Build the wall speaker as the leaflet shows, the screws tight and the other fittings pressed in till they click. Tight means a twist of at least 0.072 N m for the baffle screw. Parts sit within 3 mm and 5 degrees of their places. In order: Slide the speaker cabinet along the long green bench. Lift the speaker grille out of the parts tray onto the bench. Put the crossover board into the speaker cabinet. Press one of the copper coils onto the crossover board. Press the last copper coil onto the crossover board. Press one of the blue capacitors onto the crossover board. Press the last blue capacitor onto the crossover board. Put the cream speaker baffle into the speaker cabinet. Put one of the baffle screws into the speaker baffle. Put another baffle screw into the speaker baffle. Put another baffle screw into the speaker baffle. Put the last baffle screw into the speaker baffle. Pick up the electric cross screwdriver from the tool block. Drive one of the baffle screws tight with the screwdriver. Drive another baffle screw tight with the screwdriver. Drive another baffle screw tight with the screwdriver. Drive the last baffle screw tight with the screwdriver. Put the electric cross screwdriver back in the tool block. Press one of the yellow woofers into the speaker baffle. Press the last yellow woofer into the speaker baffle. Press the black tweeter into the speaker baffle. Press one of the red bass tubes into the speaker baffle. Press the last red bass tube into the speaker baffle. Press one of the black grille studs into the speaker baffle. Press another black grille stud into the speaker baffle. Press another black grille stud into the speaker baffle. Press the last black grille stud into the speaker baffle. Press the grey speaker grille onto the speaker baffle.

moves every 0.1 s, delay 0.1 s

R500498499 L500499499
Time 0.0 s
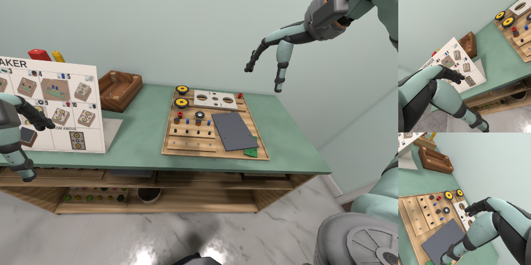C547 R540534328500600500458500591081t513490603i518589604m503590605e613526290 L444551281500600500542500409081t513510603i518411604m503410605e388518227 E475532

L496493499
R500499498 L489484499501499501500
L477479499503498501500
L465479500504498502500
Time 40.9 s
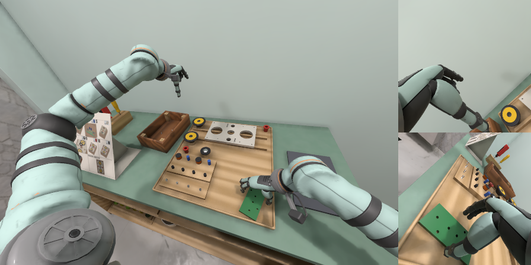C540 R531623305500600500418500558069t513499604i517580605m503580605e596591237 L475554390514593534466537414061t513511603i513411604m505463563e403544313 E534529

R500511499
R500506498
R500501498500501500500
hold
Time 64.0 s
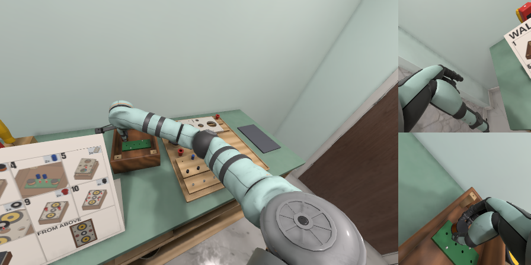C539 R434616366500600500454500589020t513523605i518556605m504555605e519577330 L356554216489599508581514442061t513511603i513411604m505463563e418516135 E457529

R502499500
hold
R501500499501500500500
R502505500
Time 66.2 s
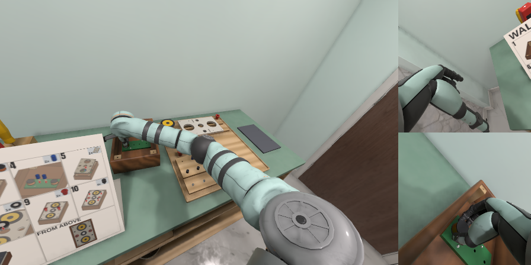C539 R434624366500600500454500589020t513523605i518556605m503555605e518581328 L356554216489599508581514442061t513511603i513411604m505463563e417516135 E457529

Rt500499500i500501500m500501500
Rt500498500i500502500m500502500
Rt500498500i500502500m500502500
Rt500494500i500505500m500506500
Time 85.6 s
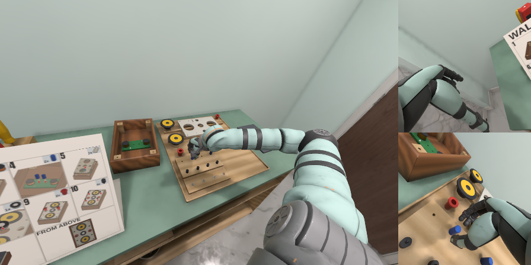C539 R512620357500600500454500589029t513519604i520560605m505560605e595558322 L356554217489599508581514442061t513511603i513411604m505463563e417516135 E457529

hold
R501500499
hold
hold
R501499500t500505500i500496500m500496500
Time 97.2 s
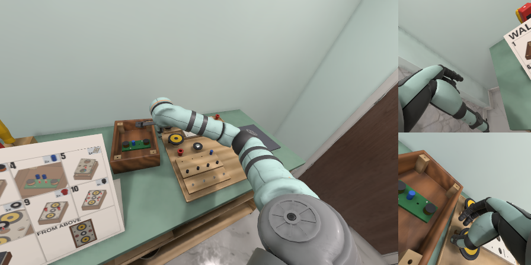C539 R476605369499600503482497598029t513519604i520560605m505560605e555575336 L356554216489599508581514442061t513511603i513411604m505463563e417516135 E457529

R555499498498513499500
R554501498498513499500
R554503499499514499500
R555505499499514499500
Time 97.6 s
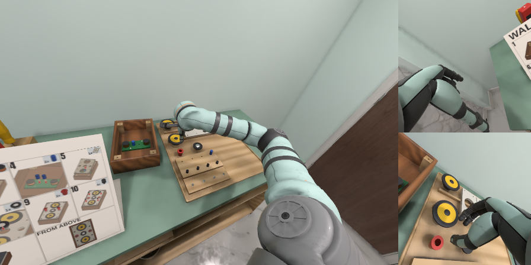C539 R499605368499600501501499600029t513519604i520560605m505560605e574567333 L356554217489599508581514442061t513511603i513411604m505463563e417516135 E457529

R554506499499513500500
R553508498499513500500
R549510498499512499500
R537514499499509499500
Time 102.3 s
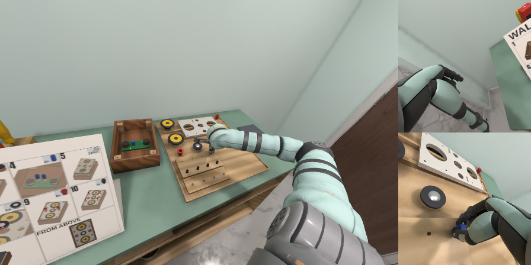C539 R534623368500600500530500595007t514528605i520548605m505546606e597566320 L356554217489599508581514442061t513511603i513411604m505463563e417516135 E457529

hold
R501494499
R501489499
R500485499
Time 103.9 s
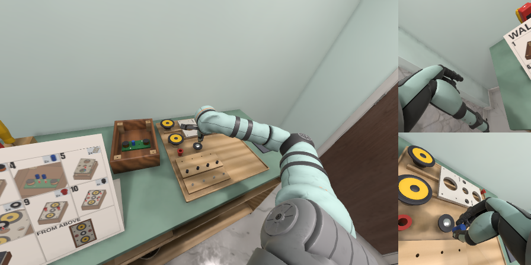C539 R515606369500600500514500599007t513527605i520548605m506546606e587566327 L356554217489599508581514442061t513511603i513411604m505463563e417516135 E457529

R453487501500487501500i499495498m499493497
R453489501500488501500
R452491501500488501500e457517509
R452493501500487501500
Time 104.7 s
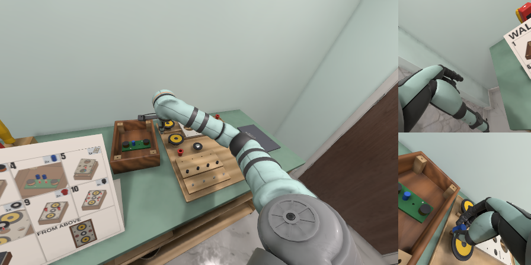C539 R472601371501600500475500597006t513528604i520547605m505546606e551578335 L356555217489599508581514442061t513511603i513411604m505463563e417516135 E457529

R456514501500489501500
R460521501501489501500
R466525502501490501500
R478525502500494501500
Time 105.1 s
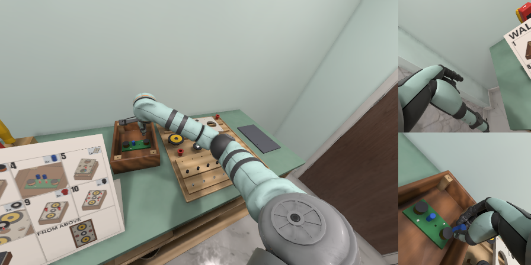C539 R452609371501600500458501591006t513528604i520547605m505546606e534580333 L356555217489599508581514442061t513511603i513411604m505463563e417516135 E457529

R490524501500497501500
R498514500
R501504500t499508498i500497499m500494497
hold
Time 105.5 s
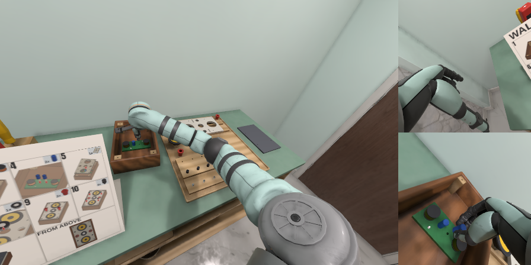C539 R447617371501600500454501589006t513528604i520547605m505546606e529584331 L356555216489599508581514442061t513511603i513411604m505463563e417516135 E457529

hold
R502505500501500501500
R502511501503500501500
R501510501
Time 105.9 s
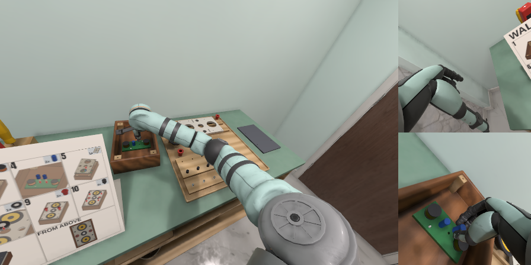C539 R447619372500600501454499589007t513527605i520547605m505546606e530584331 L356555217489599508581514442061t513511603i513411604m505463563e417516135 E457529

R501507500
hold
hold
hold
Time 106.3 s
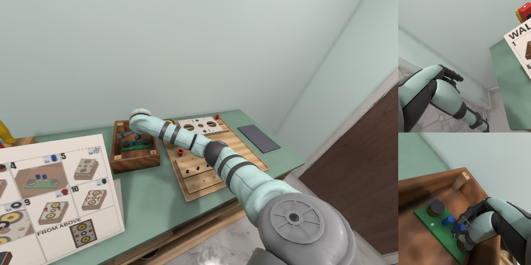C539 R447622372500600502454498589007t513527605i520547605m505546606e530586330 L356555216489599508581514442061t513511603i513411604m505463563e417516135 E457529

hold
R501501500
R501503500
R501502499
R501501499
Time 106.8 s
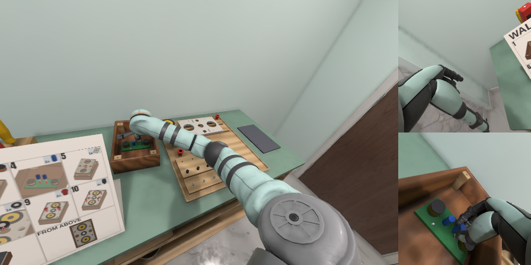C539 R447623372500600502454498589007t513527605i520547605m505546606e530586330 L356555217489599508581514442061t513511603i513411604m505463563e417516135 E457529

R501502500t499510497i499497499
R502504500t499511497m500494497
R502505499t500512496i499496499m500493497
R501505499
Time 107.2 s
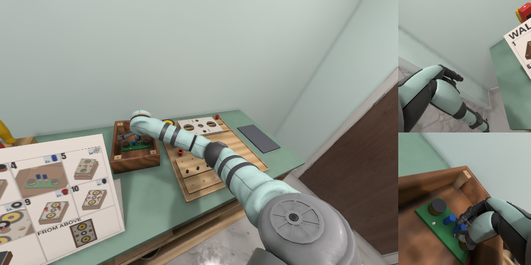C538 R447623372499600503454498589006t512528605i520547605m505546606e530587330 L356555217489599508581514442061t513511603i513411604m505463563e417516135 E457529

hold
R501504500m499493497
hold
hold
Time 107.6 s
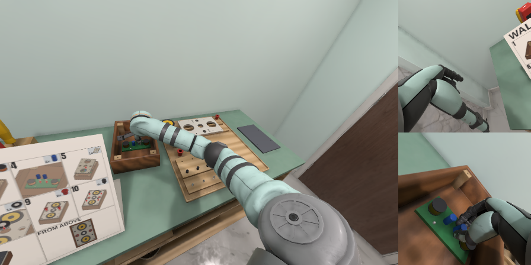C538 R447624372499600503454497589006t512528604i520547605m505546606e530587330 L356555217489599508581514442061t513511603i513411604m505463563e417516135 E457529

R501505499t501516494i498494497m499490495
R501507499t501518494i498493497m499489495
hold
hold
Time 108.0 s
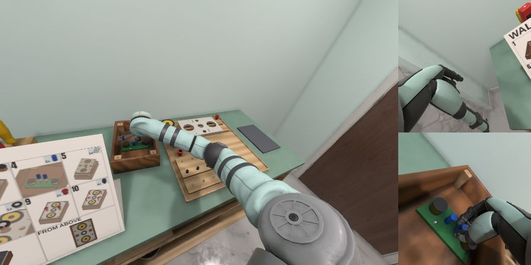C538 R447624372499600503454497589005t512529604i520546604m504546605e530587330 L356555217489599508581514442061t513511603i513411604m505463563e417516135 E457529

hold
R501507500m501490495
R501509500
hold
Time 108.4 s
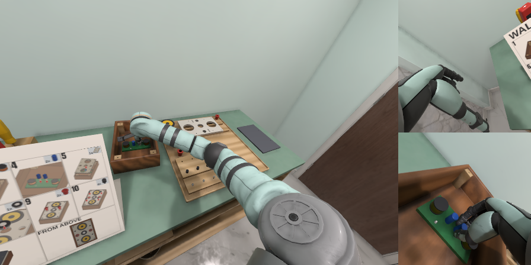C538 R447625372499600503454497589005t513529604i520547605m504545606e530588330 L356555217489599508581514442061t513511603i513411604m505463563e416516136 E457529

hold
hold
R501503500t500513496i498493498m500493497
R501500500t500505499i499498499m500497499
R501499500t500499500i500501500m500501500
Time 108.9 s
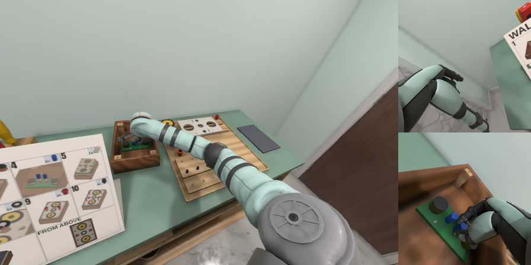C538 R447625372500600503454498589005t513529604i520548605m505546606e530588330 L356555217489599508581514442061t513511603i513411604m505463563e416516135 E457529

Rt500499500
Rt500499500i500502500m500502500
Rt500499500i500502500m500503500
Rt500495500i500506500m500508500
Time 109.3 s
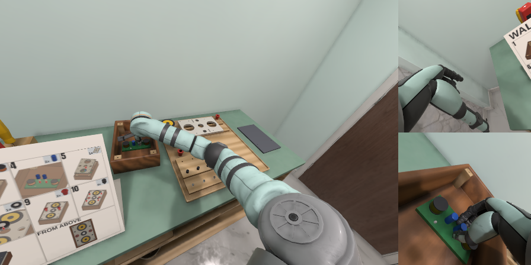C539 R447625372500600502454498589010t513526605i520549605m505548606e530587329 L356554217489599508581514442061t513511603i513411604m505463563e417516135 E457529

Rt500491499i500508500m500512499
Rt500494499i500507500m500509499
Rt500498500m500504500
R501498499
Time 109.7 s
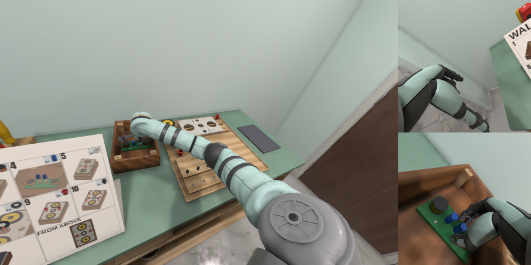C539 R447625372500600502454498589026t513519604i520557605m505559605e530588329 L356554216489599508581514442061t513511603i513411604m505463563e417516135 E457529

R501491499
R501485500
R501482500
R501483499
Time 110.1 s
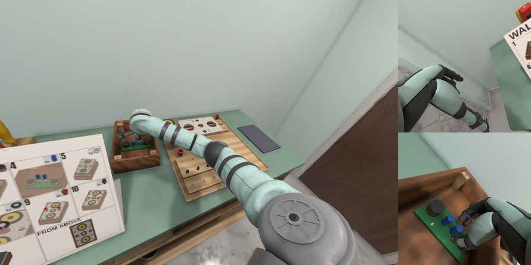C539 R447621372500600502454498589026t513520604i520558605m505559606e530586330 L356554216489599508581514442061t513511603i513411604m505463563e417516135 E457529

R502489499
hold
R501499500
hold
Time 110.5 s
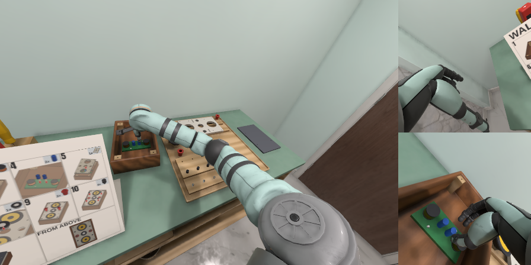C539 R447617372500600502454498589026t513520605i520558605m505559606e530585331 L356555216489599508581514442061t513511603i513411604m505463563e417516135 E457529

hold
Rt500497501i500505501m500502500
Rt499488501i499515502m500510501
Rt500478500i498524500m499520501
Rt500474498i498524498m498526500
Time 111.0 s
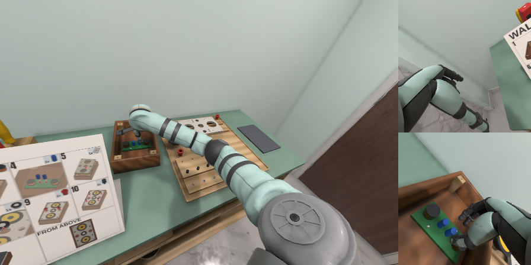C539 R447618372500600502454498589035t513516605i520565607m505562606e530585331 L356555216489599508581514442061t513511603i513411604m505463563e417516135 E457529

Ri498516497m498521498
Rm499512498
Rt500496499
hold
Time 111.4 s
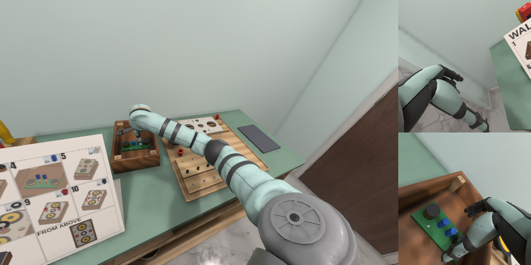C539 R447618372500600502454498589081t513491604i518588604m503588605e530585331 L356555216489599508581514442061t513511603i513411604m505463563e417516135 E457529

hold
hold
R504487500500499500500t500505501i500490501m500494500
R509476501500498500500t500511501i500485501m500488500
R521473504500494500500t500512501i500486501m500488500
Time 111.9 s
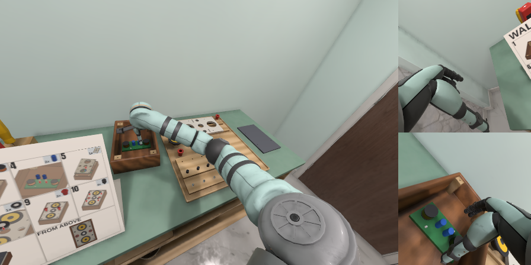C539 R448614372500600502453498588079t513493604i518583605m503586605e531584331 L356555216489599508581514442061t513511603i513411604m505463563e417516135 E457529

R534475507500490500500t500512500i500488500m500488500
R544483509499488500500t500511500i500495500m500488500e544490508
R549492510499486500500t500505500i500495500m500495500
R551497510499486500500t500505500m500495500
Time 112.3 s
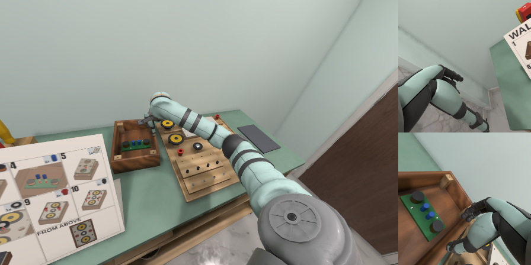C539 R464606375499600502440498580050t513507605i518570605m503570605e545580335 L356554216489599508581514442061t513511603i513411604m505463563e417516135 E457529

R551499510499486500500t500504500m500497500
R551499510500486500500t500504500i500497500m500498500
R551499510500486499500t501521497i500485498m500493499
R550499509499486499500t500505500i500496500m500498500
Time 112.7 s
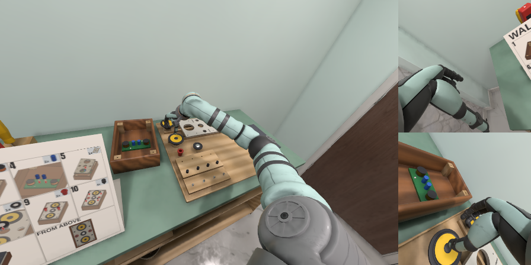C539 R486606380499600502424498565042t513512605i517565605m503567605e567577333 L356554216489599508581514442061t513511603i513411604m505463563e417516135 E457529

R550499510499486500500t500496500i500504500m500501500
R550499510499486500500
R549498510500485499500e520498490
R549498510500485499500
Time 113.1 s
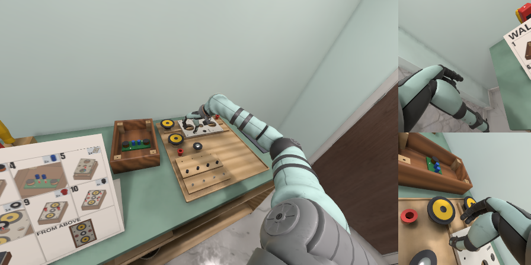C539 R508605385499600501412498547040t513513604i518566605m503567605e582572328 L356554217489599508581514442061t513511603i513411604m505463563e417516135 E457529

R550500509500486499500
R550500509500486499500
R549500509499486499500
R548502509499486499500
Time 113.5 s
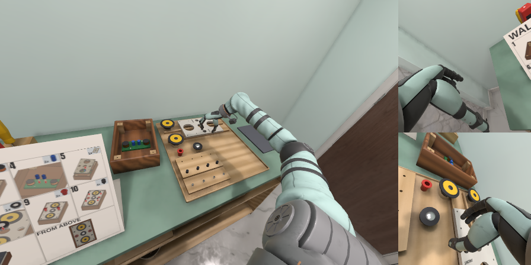C539 R530606390499600501404498526042t513512604i518566605m503567605e589572324 L356554217489599508581514442061t513511603i513411604m505463563e417516135 E457529

R545506508500487498500
R534511505500490498500
R521514503500493499500
R509509501
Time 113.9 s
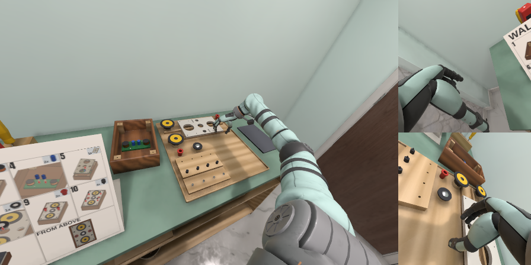C539 R547609393499600500400499509042t513512604i518566605m503567605e589572324 L356554217489599508581514442061t513511603i513411604m505463563e416516135 E457529

R503502499
hold
hold
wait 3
R499498498
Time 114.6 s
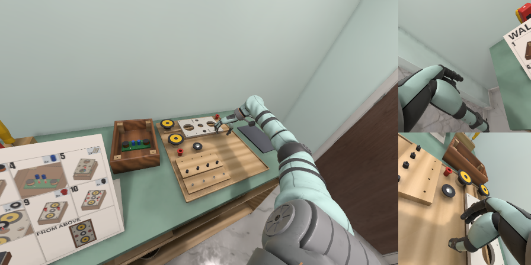C539 R548611394500600500400500508042t513512604i518566605m503567605e588573325 L356554217489599508581514442061t513511603i513411604m505463563e416516135 E457529

hold
hold
hold
B499498502
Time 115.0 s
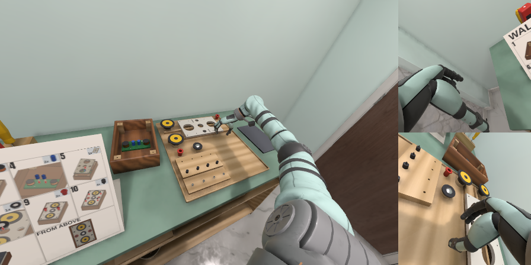C539 R548611394500600500400500508042t513512604i518566605m503567605e588573324 L356554217489599508581514442061t513511603i513411604m505463563e417516135 E457529

B496492508
B491482517
B486473525
B482465533
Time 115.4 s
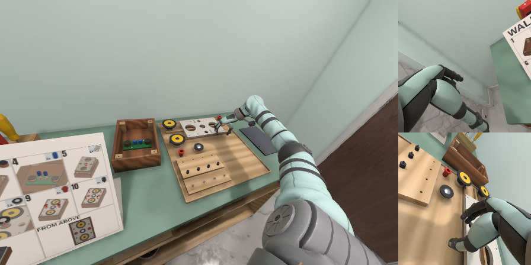C538 R549611394500600500400500508042t513512604i518566605m503567605e590573324 L356555217490599508581513442061t513511603i513411604m505463563e416516136 E457529

B479457539
B476451545
B474447550
B473443553
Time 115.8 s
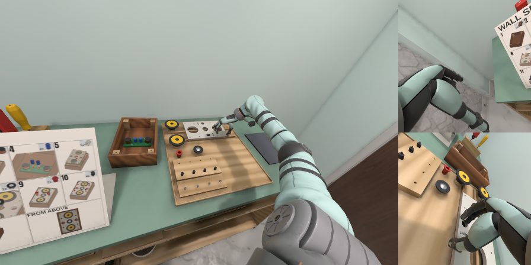C539 R548611394500600500400500508042t513512604i518566605m503567605e588573323 L356554217489599508581514442061t513511603i513411604m505463563e412516136 E457529

B473441554
B473441555
B473442554
R500499500 B473445551
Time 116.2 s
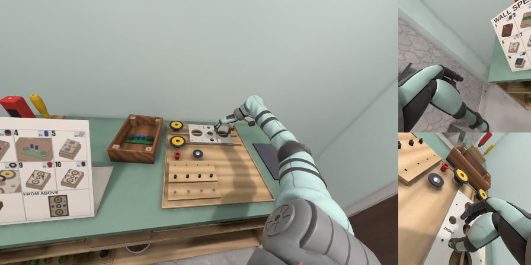C539 R548611394500600500400500508042t513512604i518566605m503567605e587573322 L356554217489599508581514442061t513511603i513411604m505463563e411516136 E457529

B475450547
B479456542
B482462535
B485470527
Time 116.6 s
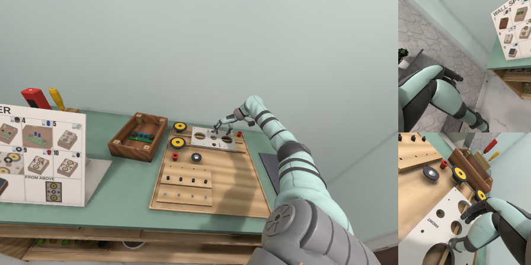C539 R547611394499600500400499508042t513512604i518566605m503567605e586573323 L355554217489599508581514442061t513511603i513411604m505463563e412516136 E457529

B489479520
B494488512
hold
hold
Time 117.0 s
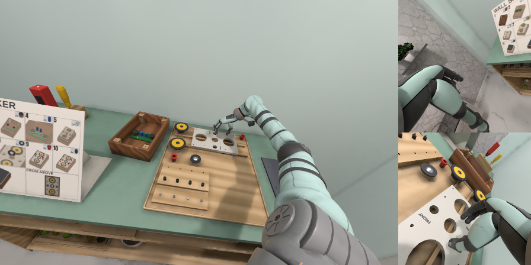C539 R547611394499600500400500508042t513512604i518566605m503567605e587573324 L355554216489599508581514442061t513511603i513411604m505463563e415516135 E457529

hold
hold
hold
hold
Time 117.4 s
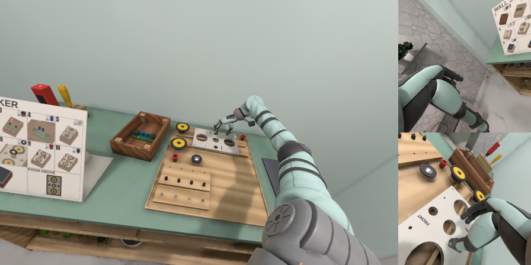C539 R548611394500600500400500508042t513512604i518566605m503567605e588573325 L356554217489599508581514442061t513511603i513411604m505463563e417516135 E457529

hold
hold
R501505497
R504512496
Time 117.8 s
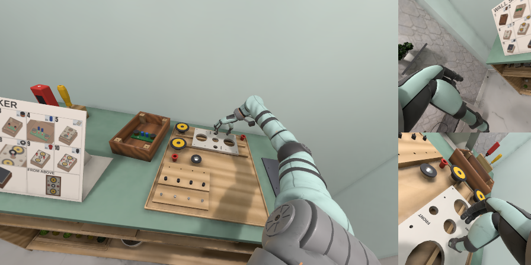C539 R548612394500600500400500508042t513512604i518566605m503567605e588573325 L356554217489599508581514442061t513511603i513411604m505463563e417516135 E457529

R505515497500501500500
R504514497
R502508497
hold
